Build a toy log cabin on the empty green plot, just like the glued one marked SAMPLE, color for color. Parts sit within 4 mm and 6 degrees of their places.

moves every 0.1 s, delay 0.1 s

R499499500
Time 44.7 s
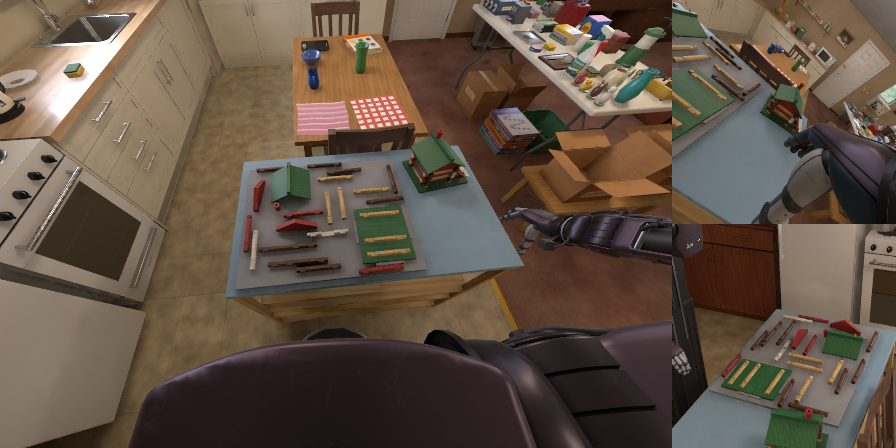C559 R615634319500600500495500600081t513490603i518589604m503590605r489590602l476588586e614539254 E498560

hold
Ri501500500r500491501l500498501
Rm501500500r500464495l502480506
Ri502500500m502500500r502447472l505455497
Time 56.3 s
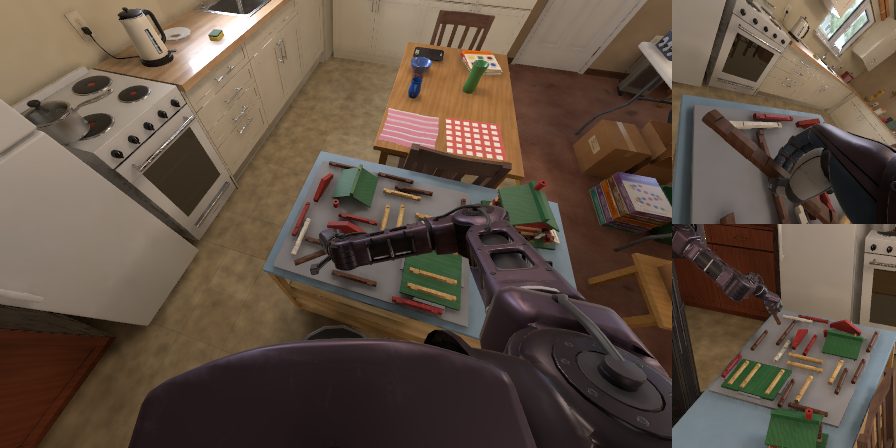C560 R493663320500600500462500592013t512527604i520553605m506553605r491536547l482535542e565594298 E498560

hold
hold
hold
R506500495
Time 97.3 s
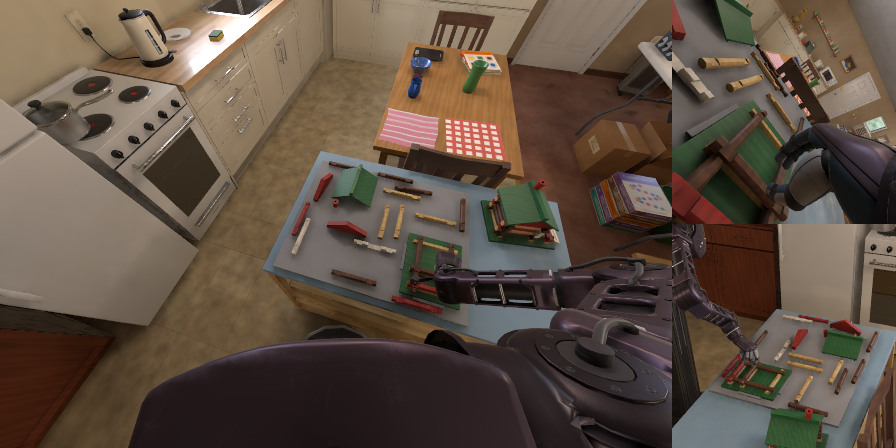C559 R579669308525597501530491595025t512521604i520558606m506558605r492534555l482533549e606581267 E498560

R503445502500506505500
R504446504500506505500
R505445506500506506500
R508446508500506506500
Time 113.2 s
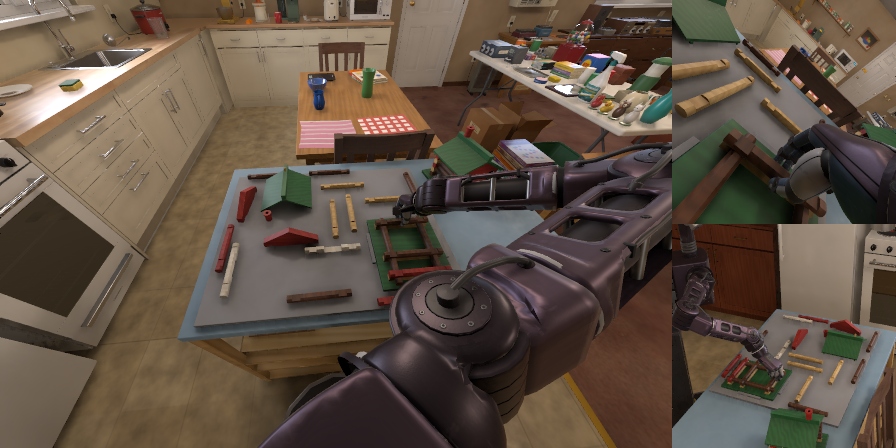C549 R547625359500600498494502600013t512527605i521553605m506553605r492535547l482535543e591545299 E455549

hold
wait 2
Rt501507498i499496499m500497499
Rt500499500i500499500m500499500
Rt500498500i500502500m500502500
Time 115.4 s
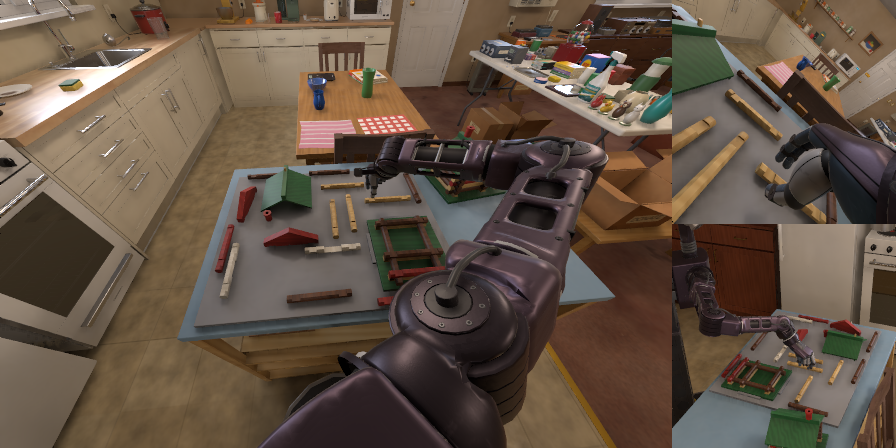C549 R524616384500600498492502600027t513520605i520559606m506559605r492534556l482533550e578554317 E455549

R461501542502498500500
R464504539
R468508534
R476511526
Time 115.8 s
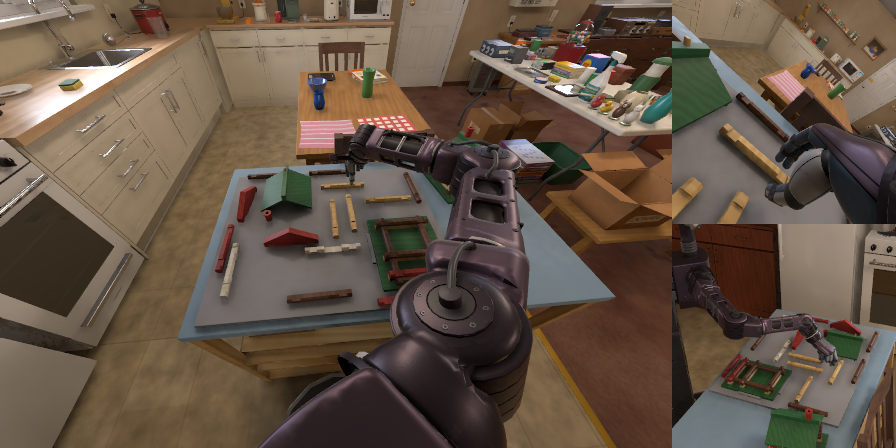C549 R509617401500600499490501600027t513520605i520559606m506559605r492534556l482533550e562563329 E455549

R486512515
R495510506
hold
hold
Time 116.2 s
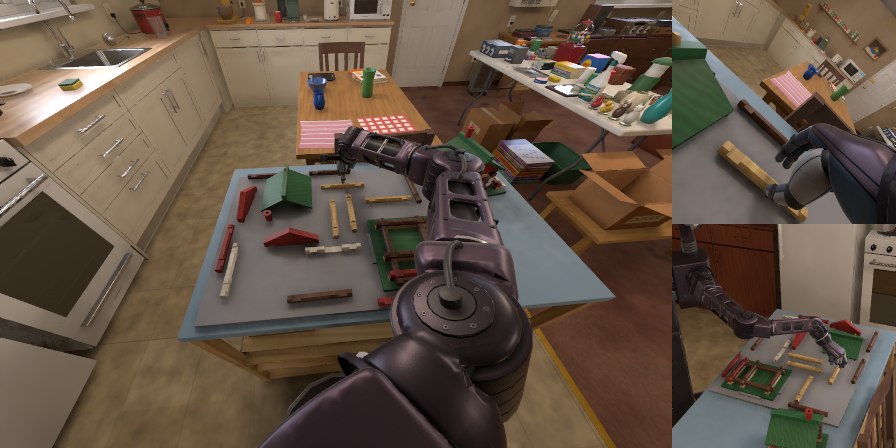C549 R504622407500600499490501600027t513520605i520559606m506559605r492534556l482533550e552568333 E455549

R500499499
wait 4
R500499498
hold
hold
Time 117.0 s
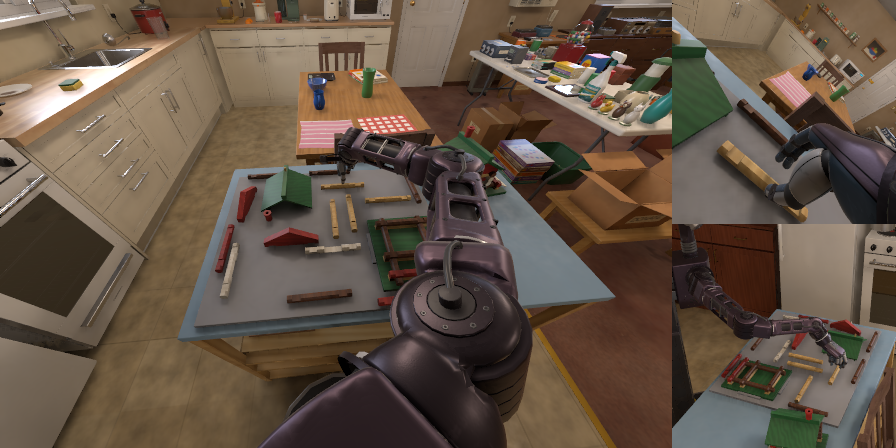C549 R504622407500600500490500600027t513520605i520559606m506559605r492534556l482533550e552568333 E455549

R500499499
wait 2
R500503499
R500508499
R500513499
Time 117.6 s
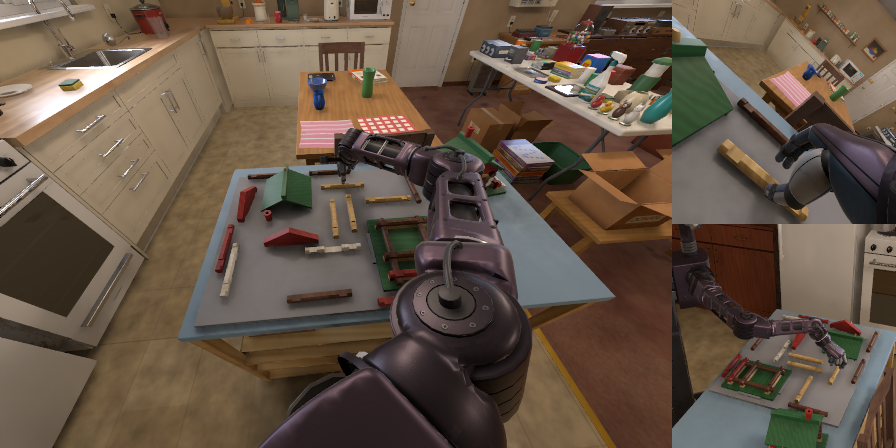C549 R504623407500600500490500600027t513520605i520559606m506559605r492534556l482533550e552568333 E455549

R500516499
R499514499
R499511499
R499506499
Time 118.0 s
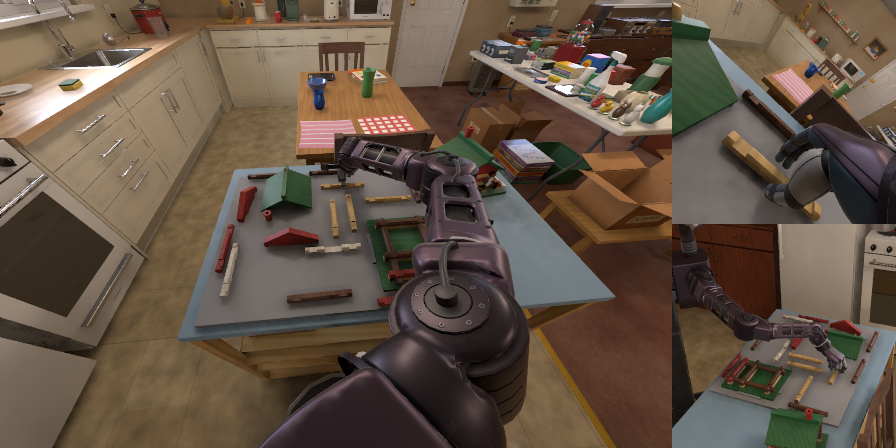C549 R504629407500600500491500600027t513520605i520559606m506559605r492534556l482533550e551570333 E455549

R500502499
hold
Rt500506500i500494500m500494500
Rm500490500
Rt500506500i500494500m500495500
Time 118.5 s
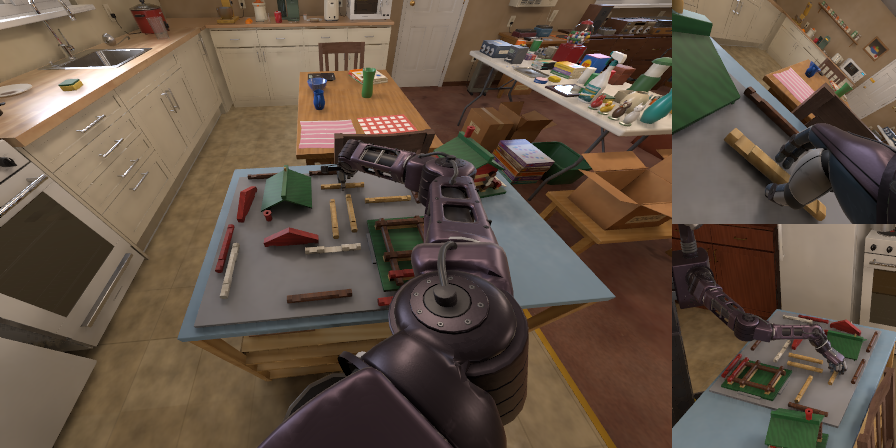C549 R504630407500600500490500600024t513521605i520558606m506557605r492534556l482533550e550571333 E455549

Rt500506500i500494500m500495500
Rt500505498i500498499m499498499
Rt500510497i499496498m499496498r500500498l501500498
Rt501515495i499494498m499494497
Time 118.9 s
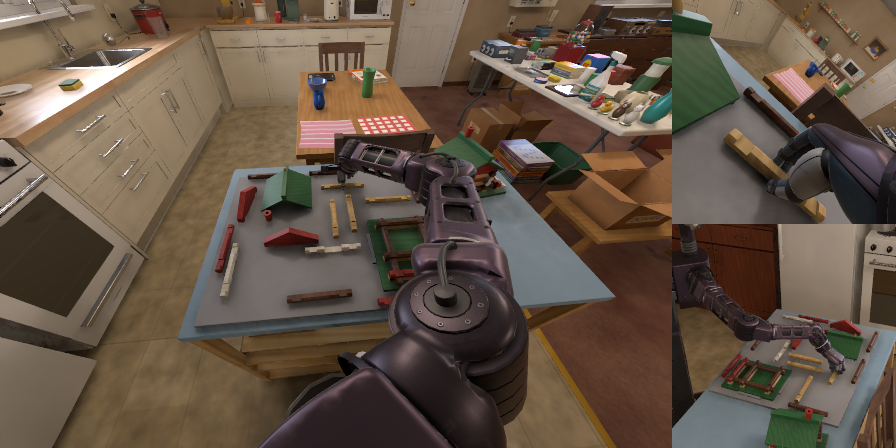C549 R504630407500600500490500600015t513525605i520552606m506552606r492534556l482533550e550571333 E455549

Ri499494498r500500497l501500498
R500498499i499493498m500493497l500500498
R500491499r500500498l500500498e502493501
R500482497501499499500r500500498l500500498
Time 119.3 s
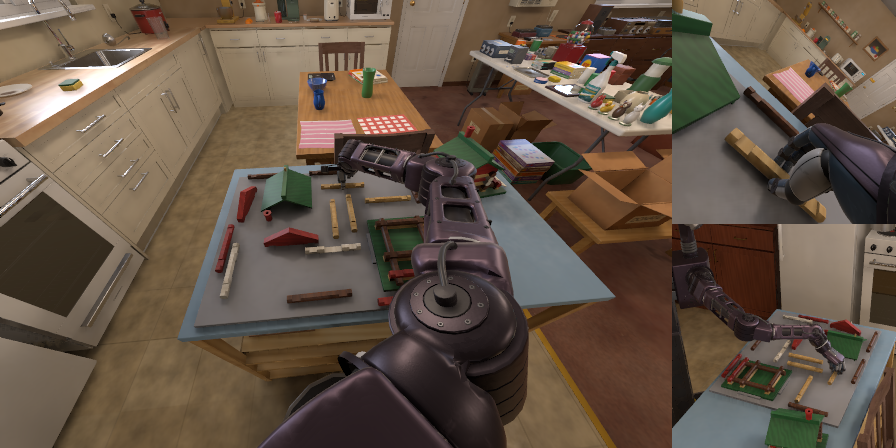C549 R504630407500600500490500600014t513526605i520552605m505552605r492534553l483533547e550571333 E455549

R504476489500495499500
R509474480500490500500r500500498l500500498
R511480476500485501500
R511487475500482500500r499500498l500501498
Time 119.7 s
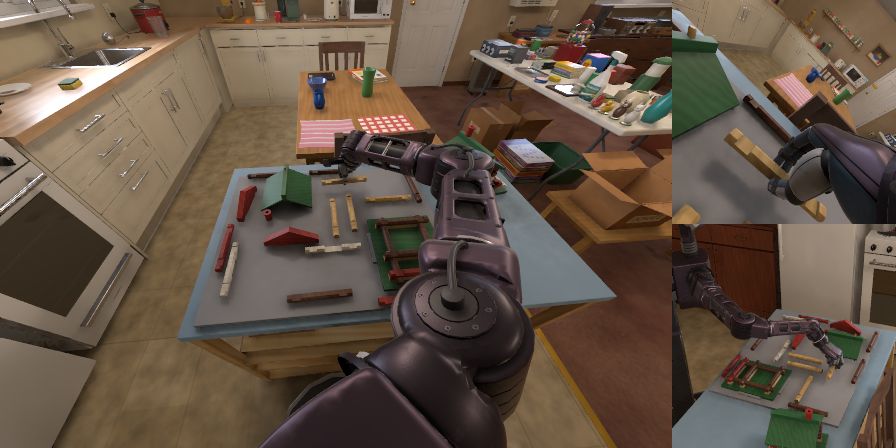C549 R506621403501600500484500599013t513526605i520552605m506552605r492534551l482533545e557565332 E455549

R511492475500481500500
R511495475499481500500
R511497475499481500500r500501499l500501499
R511497475500481500500
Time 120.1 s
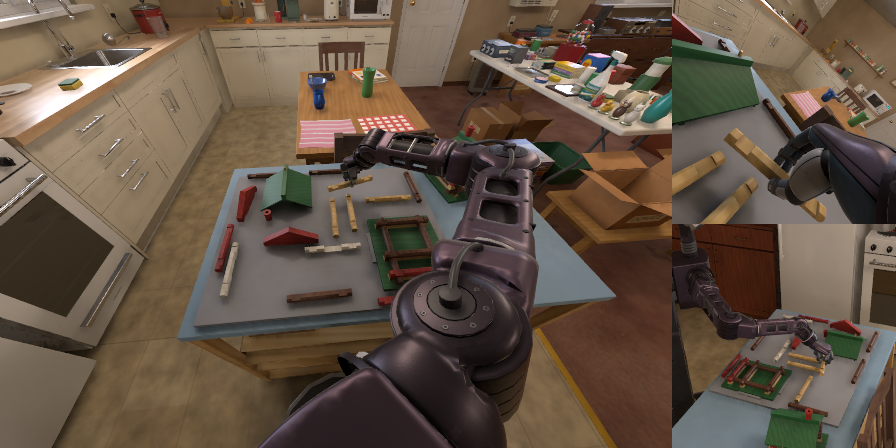C549 R511618393500600501459500591013t513526605i520552605m506552605r491534549l482534543e568560326 E455549

R511498475500481501500
R511499475499481501500
R512500475499480500500r500501499
R511500475500480500500
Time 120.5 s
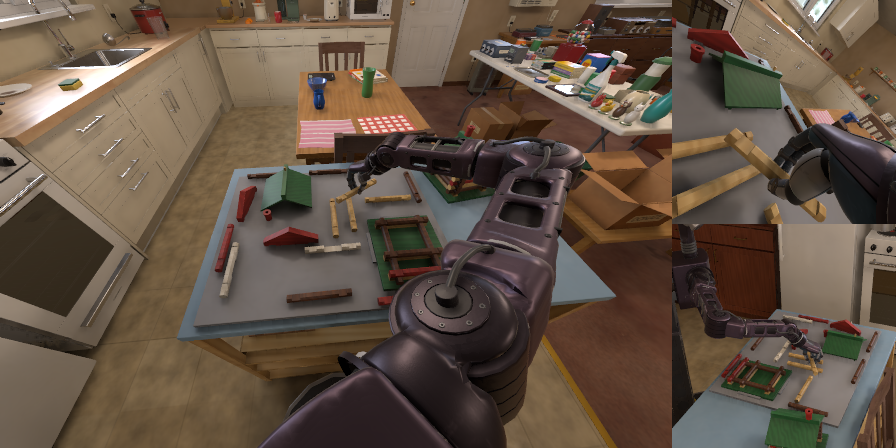C549 R515617384500600501436499577013t513526605i520552605m506552605r492535548l482535543e576556320 E455549

R511499475500481500500
R511500475499481500500
R511500475499481500500
R510500476500481500500
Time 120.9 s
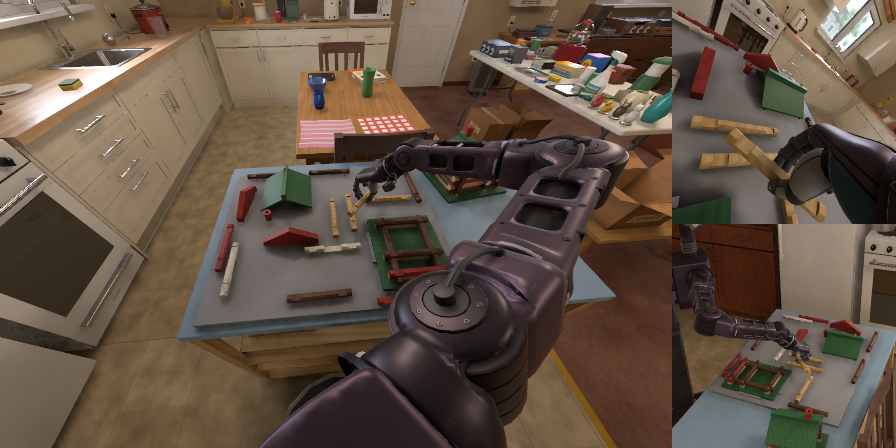C549 R520617374500600501417500556013t513526605i520552605m506552605r492536547l482535543e581551314 E455549

R510500475500481500500
R510499475499481500500
R511499476499481500500
R511499476500480500500
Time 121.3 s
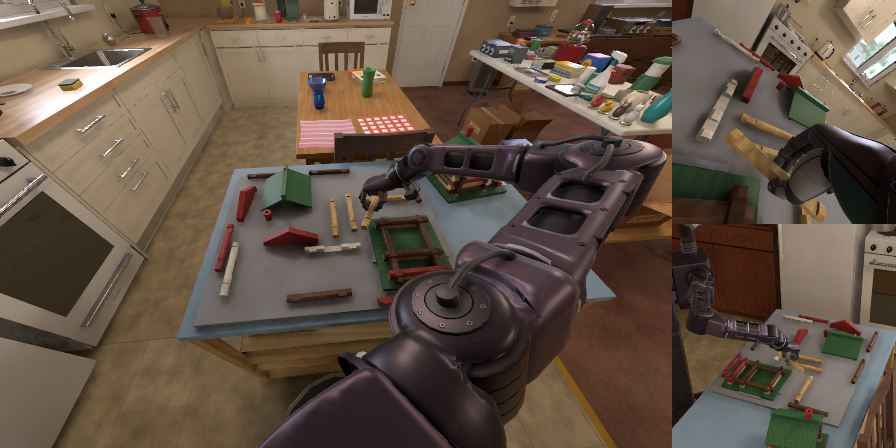C549 R525617364500600500406499533013t513526605i520552605m506552605r492536547l482535543e585549309 E455549

R511500475500480499500
R510500475500481499500
R511500475499483500500
R511501475499485500500
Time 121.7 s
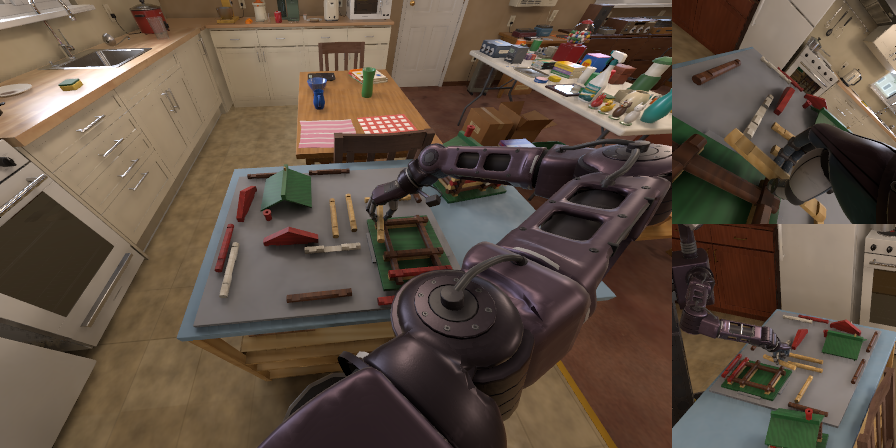C549 R530617354500600501400500506013t513526605i520552605m506552605r492536547l482535543e588548305 E455549

R509502479500491500500
R506503484500496500500
R503502491
hold
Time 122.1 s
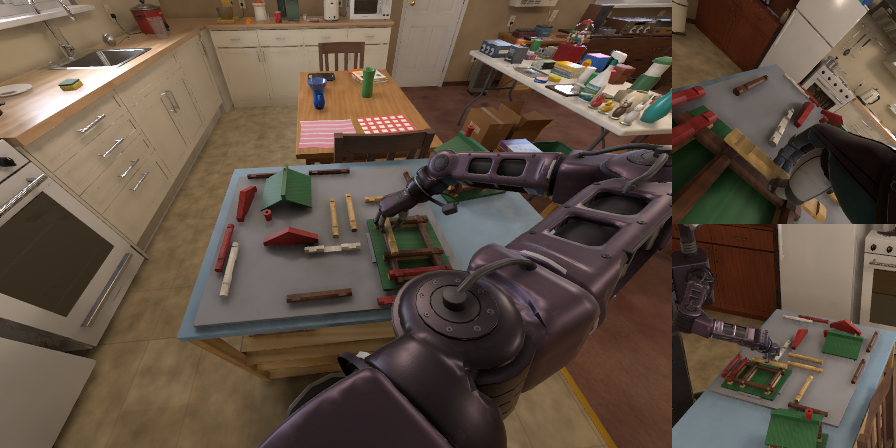C549 R534618345499600501400499491013t513526605i520552605m506552605r492536547l482535543e591547300 E455549

hold
hold
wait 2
R498500500500499499500
hold
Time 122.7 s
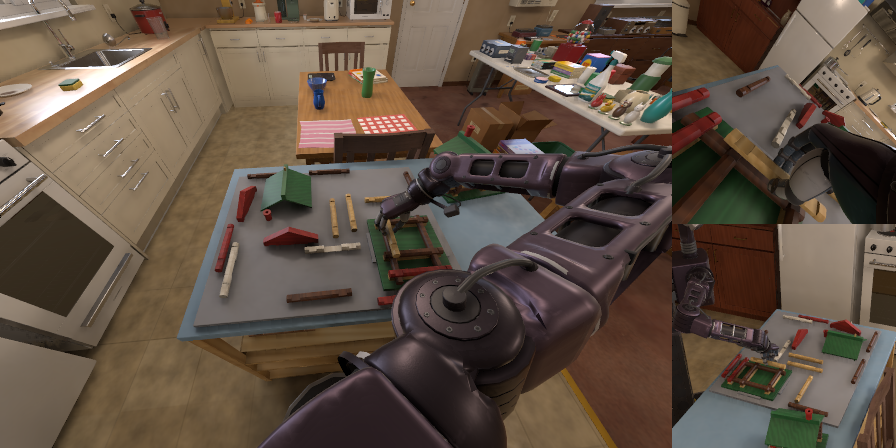C549 R534618344499600500400499491013t513526605i520552605m506552605r492536547l482535543e591547300 E455549

hold
hold
R499504499500500496500
R498508499500500493500
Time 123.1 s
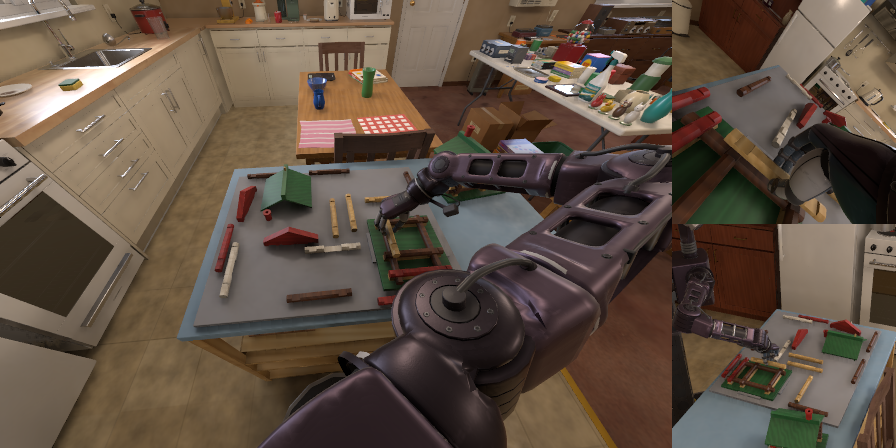C549 R534618345500600500400500490013t513526605i520552605m506552605r492536547l482535543e591547300 E455549

R497508499499500494500
R498506500
R499505500
R499504499
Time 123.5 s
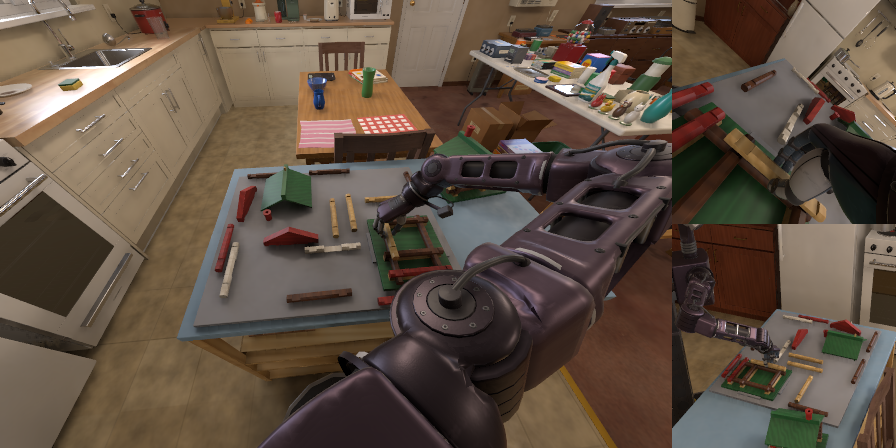C549 R534621344507600499401507490013t513526605i520552605m506552605r492536547l482535543e589547303 E455549

R499502499
hold
hold
R499497500
R499494500
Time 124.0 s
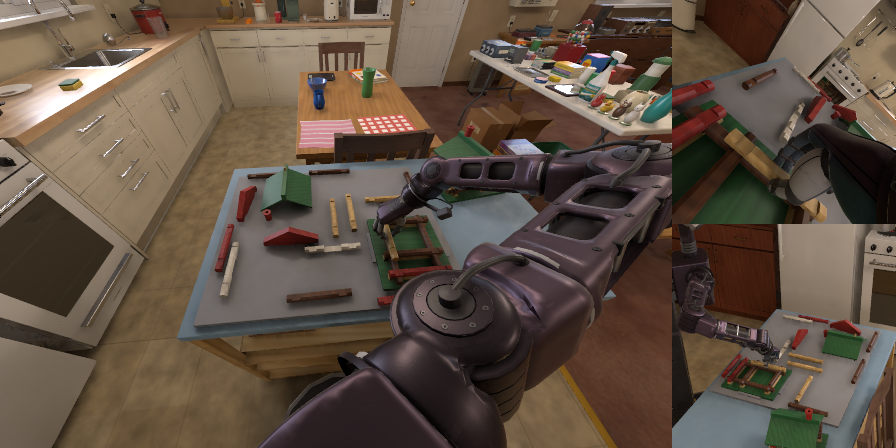C549 R534622344507600499401507490013t513526605i520552605m506552605r492536547l482535543e589547303 E455549

R499495499501500500500
R499499498502500500500
R499502499
R499503499
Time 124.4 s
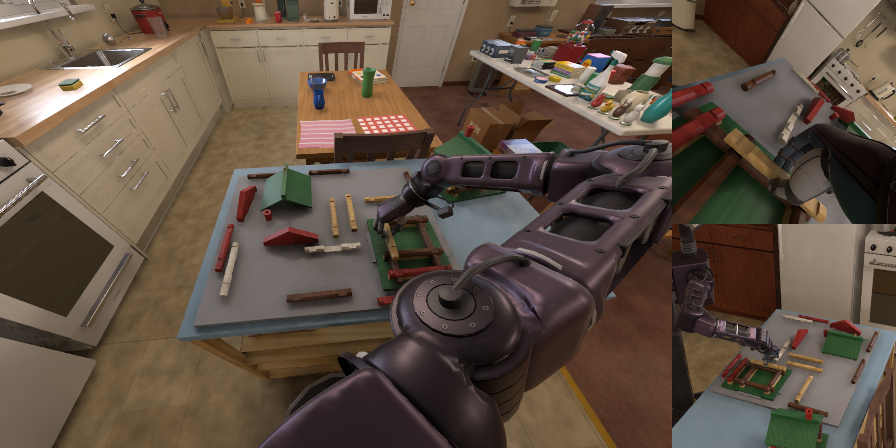C549 R534621344507600500401507490013t513526605i520552605m506552605r492536547l482535543e590546302 E455549

R499503500
R499503499
R499502499
hold
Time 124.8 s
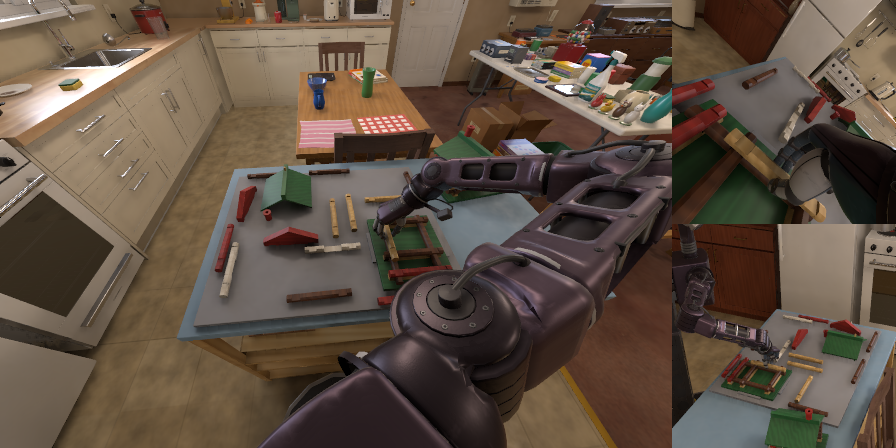C549 R534622344507600501401507490013t513526605i520552605m506552605r492536547l482535543e590547302 E455549

hold
R499501500t501507498i499497499m500496499
Rt501500500i500499500m500499500
Rt500498500i500502500m500502500
Rt500496500i500504500m500505500
Rt500495500i500507500m500507500r500500501l500500501
Ri500505500r500498503l501498502
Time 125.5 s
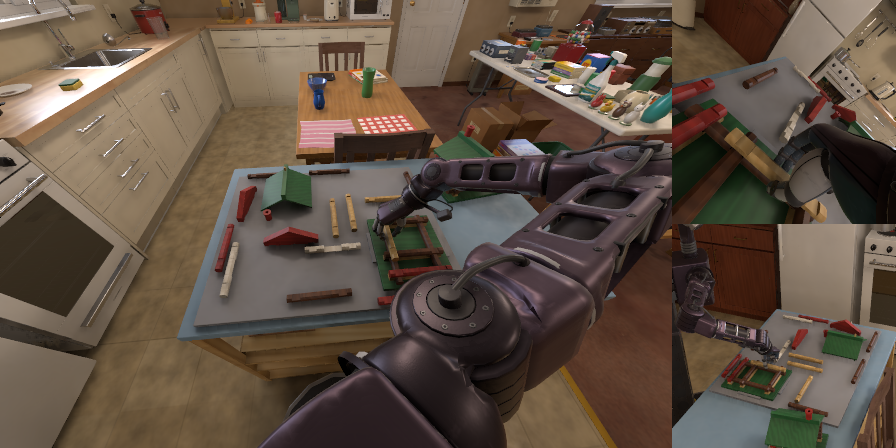C549 R534623344507600501401507490019t513523605i520554605m506554605r492536547l482535543e589547303 E455549

Rt500499500m500502500r500499505l500498504
Rr500499503l500499503
R499495499
R499487499r500500502l500500503
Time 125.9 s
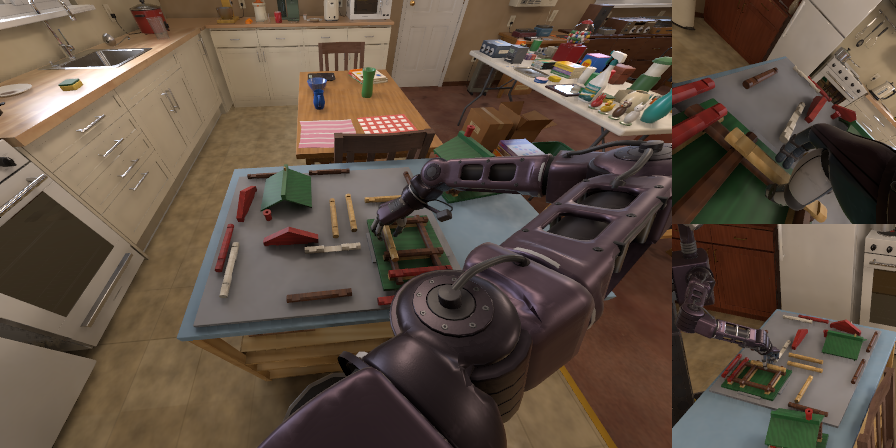C549 R534623344507600501401507490026t513520605i520559605m506559605r492534551l482533546e589547303 E455549

R494480506
R486478517500500501500
R476483529r500500502l501500501
R470490538500500502500
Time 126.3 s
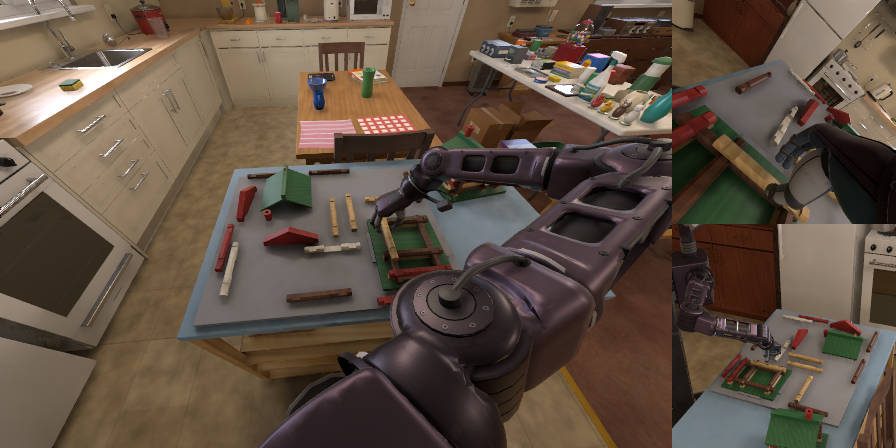C549 R532616347507600501401507490026t513520605i520559605m506559605r492534553l482533549e589546304 E455549

R466497543500500503500
R465502544500501504500r500500501l500500501
R467508540500501503500
R472514534500500502500
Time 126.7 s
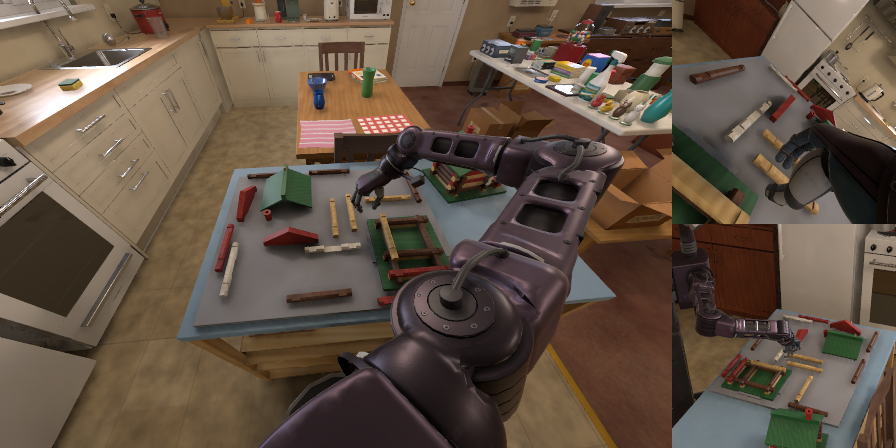C549 R519614364503600500400503490026t513520605i520559605m506559605r492534555l482533550e579554317 E455549

R481518523
R490518512
R497513503
hold
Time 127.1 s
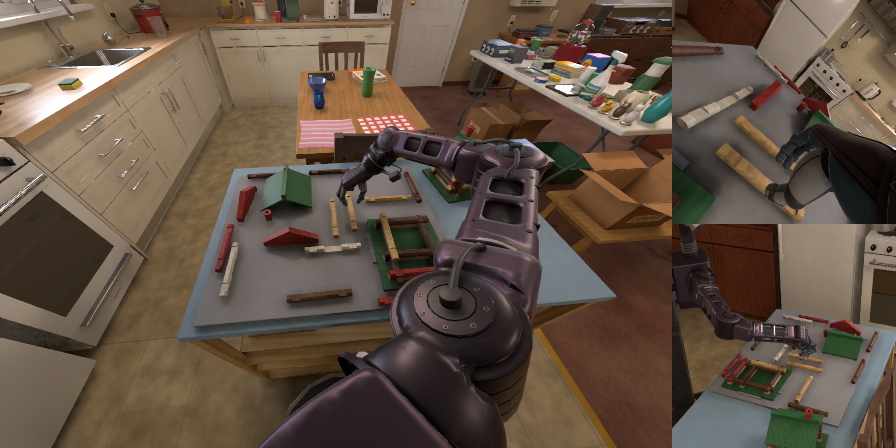C549 R511620374501600499400501490026t513520605i520559605m506559605r492534555l482533550e568560325 E455549

R500501499
hold
hold
R500503499
R500508498501500501500
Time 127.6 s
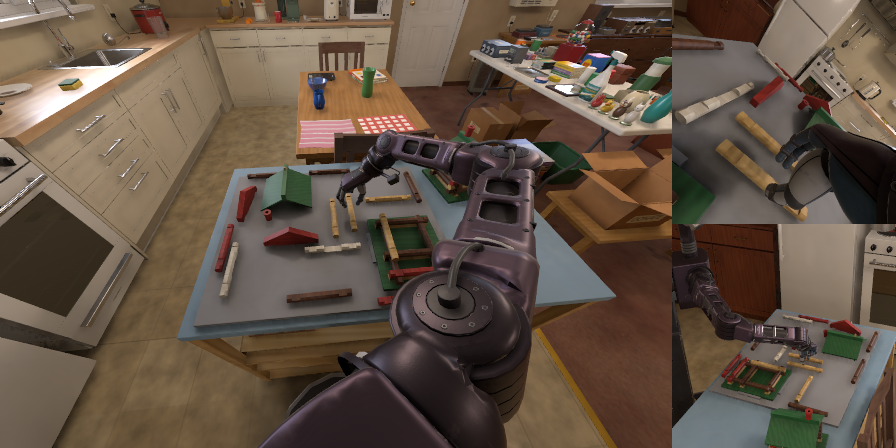C549 R511622374501600500400501490026t513520605i520559605m506559605r492534555l482533550e568561326 E455549

R500513498
R500515499
R499514499
R499511499
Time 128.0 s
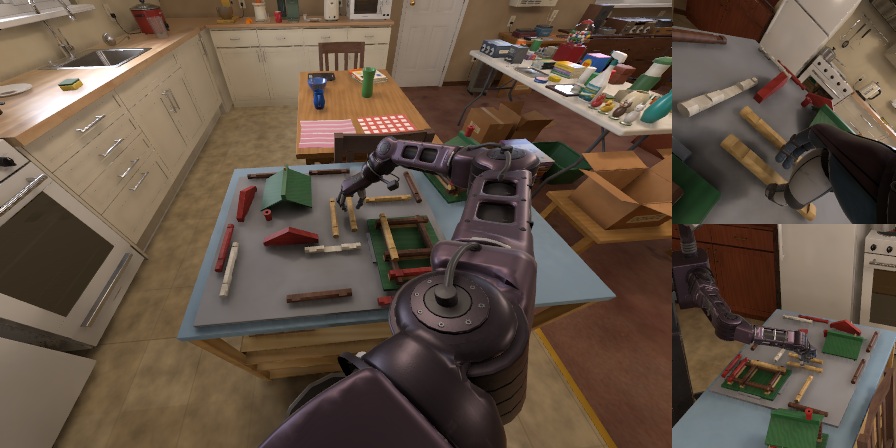C549 R511627374500600500400500490026t513520605i520559605m506559605r492534555l482533550e567562326 E455549

R500506499
R500502499
hold
Rt500506500i500495500m500495500
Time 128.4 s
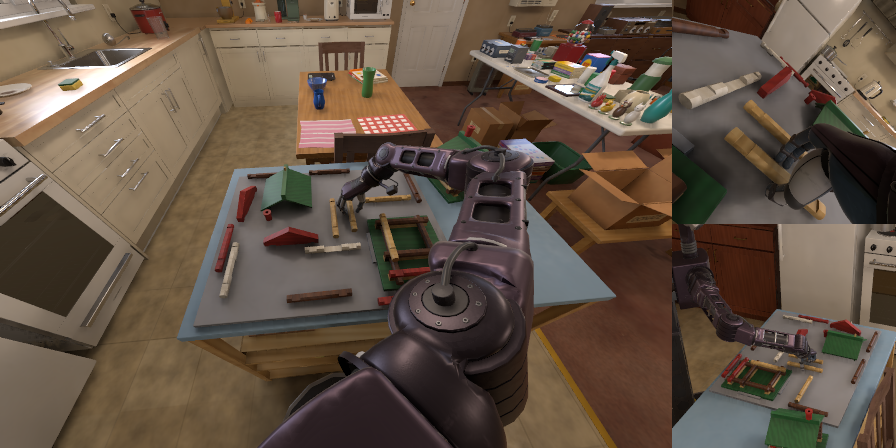C549 R511630374500600500400500490026t513520605i520559605m506559605r492534555l482533550e566563326 E455549

R499499499
Rt500506500i500495500m500495500
Rt500505500i500494500m500495500
Rt500501500i500496500m500499500
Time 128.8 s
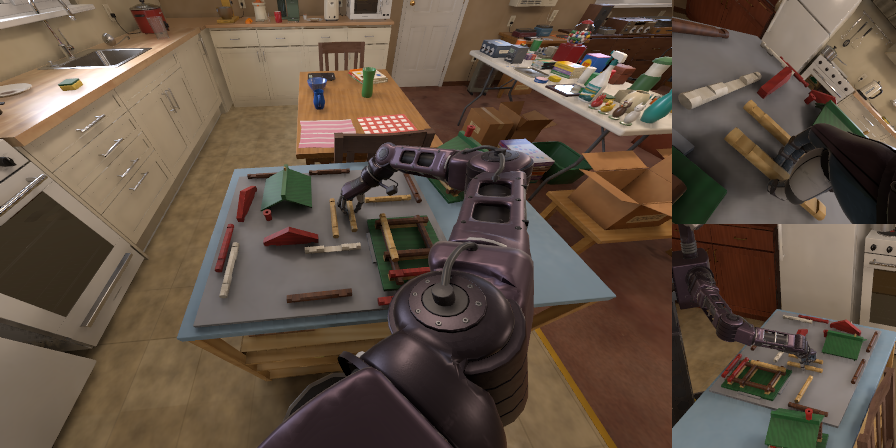C549 R511630374500600500400500490016t513525605i520554606m506554606r492534555l482533550e566563326 E455549

Rt500506498i500498499m499498499r500500499l500500499
Rt501512496i499496498m499496498r500500497l500500498
Rt501516495i499494498m499494497l501500498
R499498499t501514496r500500498l501500498
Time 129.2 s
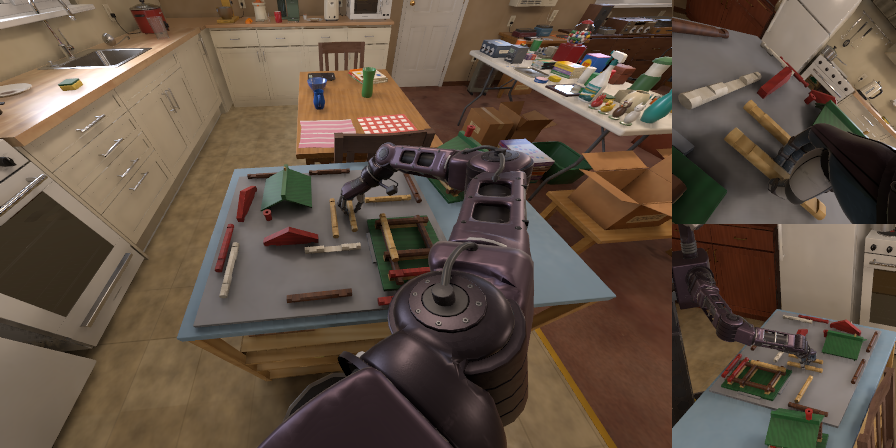C549 R511630374500600500400500490014t513527605i520553605m505553606r492534554l482533549e566563326 E455549

R499491499i499492498m500493497r500500498l501500498
R501483498r500500498
R508474495r500500498l500500498
R516469490
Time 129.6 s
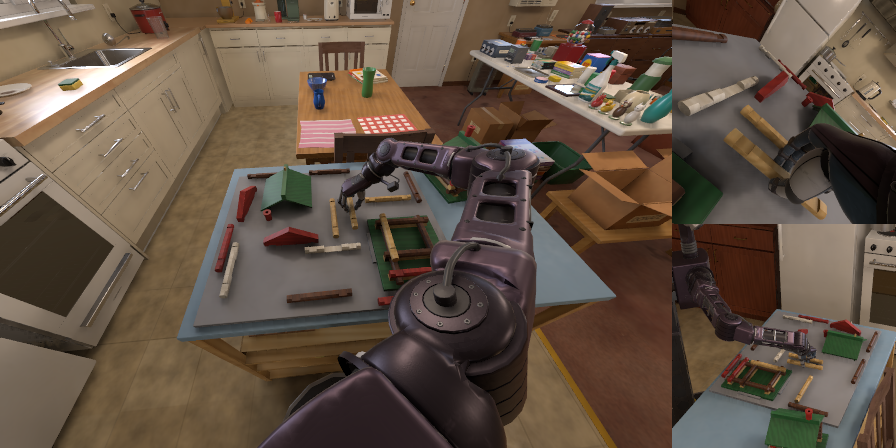C549 R511626374500600501400500490014t512527605i520553606m505553605r492534551l483533547e568562326 E455549

R528471484t502514495r500500498l500500498
R538478478
R545487475e531482471
R546493474r500501498l500501499e527485470
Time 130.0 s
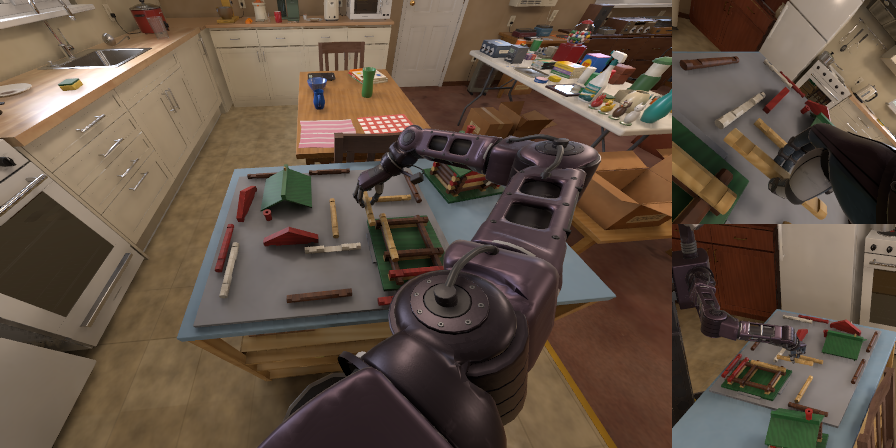C549 R524615367500600501400500491013t513527604i520553606m505553605r492534549l482533545e577554318 E455549

R546497473e524487470
R547499473
R547500474
R545501475
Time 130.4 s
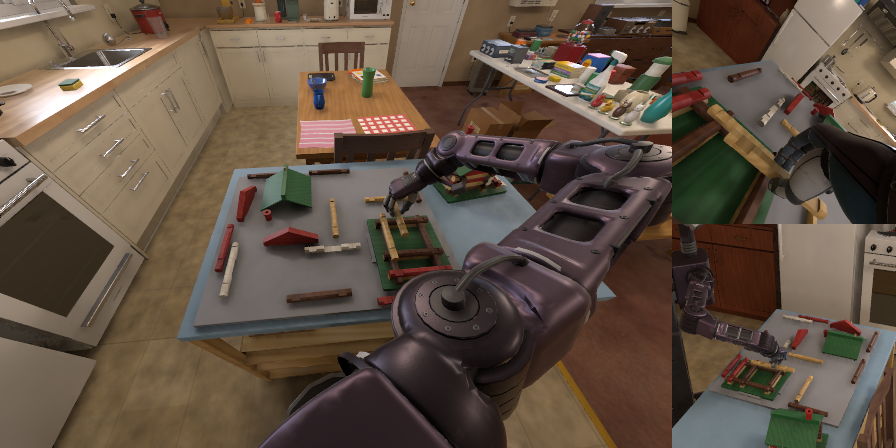C549 R544614356500600501400500491013t513527604i520553606m505553605r492535548l482534544e588548305 E455549

R541503477r499501499l500501499
R534506480
R523509487
R512509493
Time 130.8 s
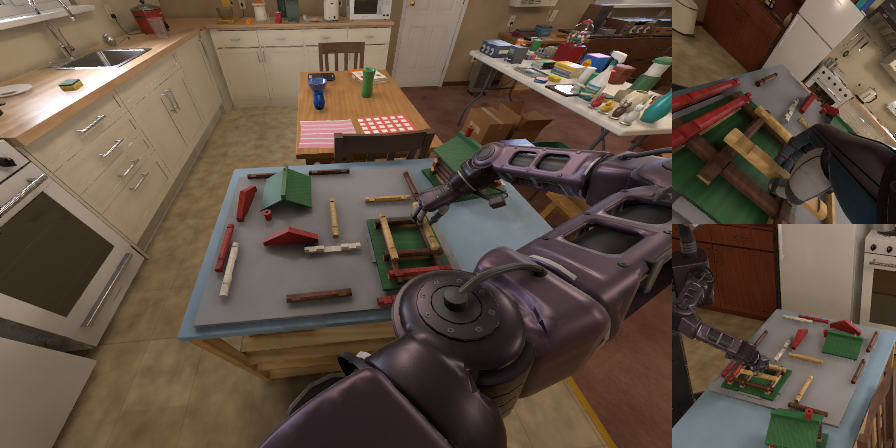C549 R560616348499600501400499491013t513527604i520553606m505553605r491535547l482535543e594545294 E455549

R504506497
hold
R499500500
hold
hold
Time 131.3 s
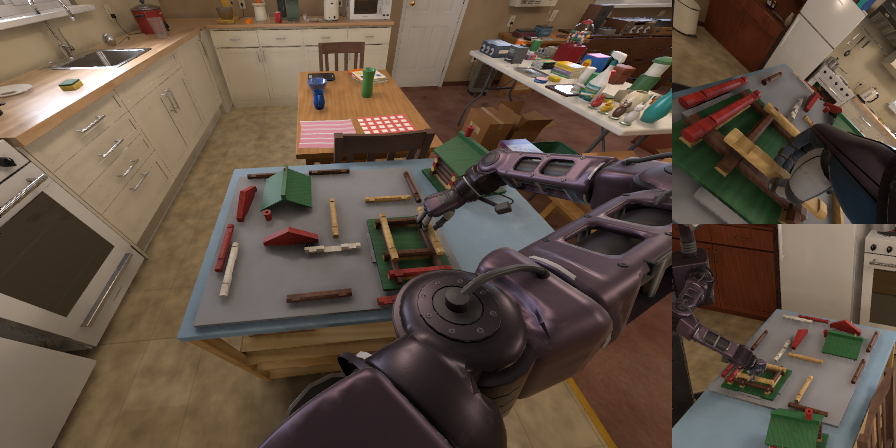C549 R562618347500600501400500490013t513527604i520553606m505553605r491535547l482535543e594546293 E455549

R498504501498501501500
R498508501
R498509501498501501500
R499507501
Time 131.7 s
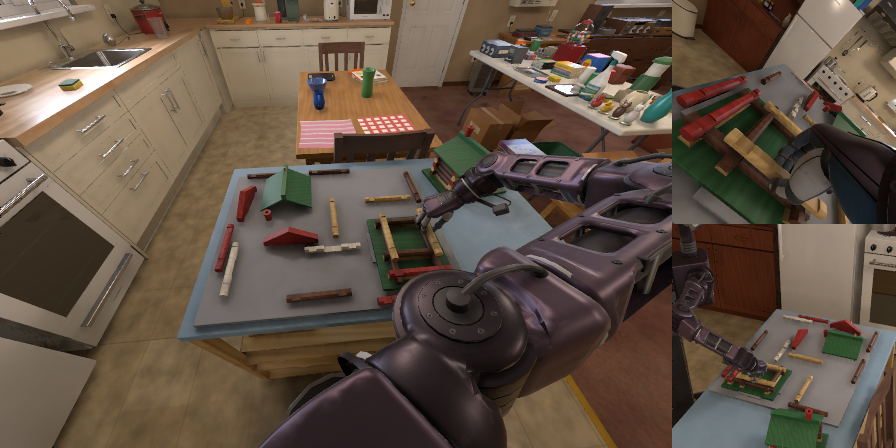C549 R562620347499600498400498491013t513527604i520553606m505553605r491535547l482535543e594547294 E455549

R499505500
R499504499
hold
hold
